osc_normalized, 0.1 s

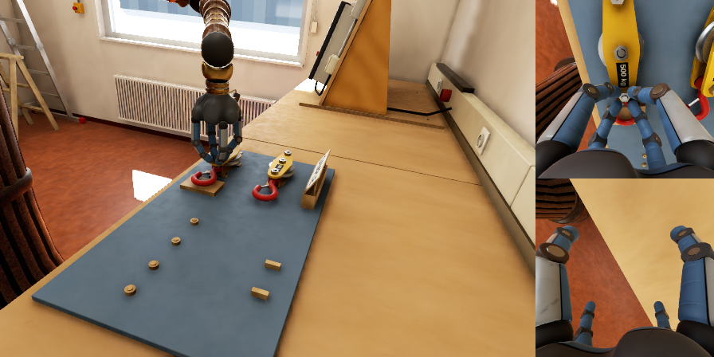R 353 -670 1252, 1 -1 -100, 17 -99 1, 195, tips 0 -110 179, 109 0 179, 0 109 179, -109 0 179. L 533 215 1031, 0 0 -100, 85 53 0, 21, tips 0 20 179, 21 0 179, 0 -21 179, -21 0 179. Base. Camera 771 -603 1416, -9 88 -47, 99 15 8

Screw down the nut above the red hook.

[0.000, 0.002, 0.001, 0.000, 0.000, 0.000, -1.00, 0.000, 0.000, 0.000, 0.000, 0.000, 0.000, 0.000, 0.000, 0.000, 0.000, 0.000, 0.000, -0.001, 0.003, -0.002, 0.001, 0.000, -0.291, 0.83, 0.000, 0.013, -0.002, 0.010, -0.001, -0.002, 0.000, 0.011, 0.001, 0.007, 0.000, 0.001, 0.000, 0.000, 0.000]
